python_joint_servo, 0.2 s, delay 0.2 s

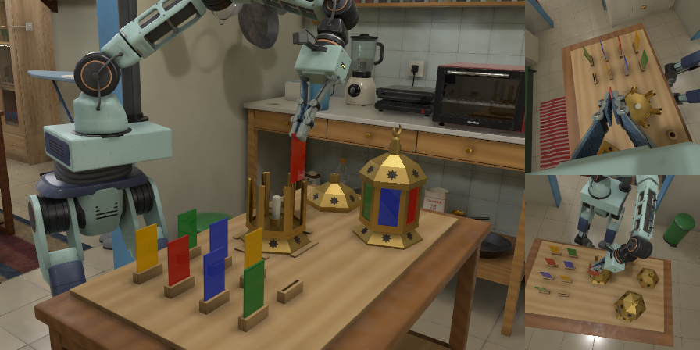R joints -64 50 -51 71 5 77 97, 549 215 280, 14 -51 -85, -96 -27 0, 3. Torso joints 387. Camera 1311 -483 480, -75 60 -28, 62 79 2
arm.servo_j([-1.124, 0.873, -0.899, 1.241, 0.093, 1.352, 1.691])
arm.gripper.move(0.003)
torso.move(0.387)

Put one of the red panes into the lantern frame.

arm.servo_j([-1.170, 0.863, -0.896, 1.258, 0.092, 1.371, 1.727])
arm.gripper.move(0.000)
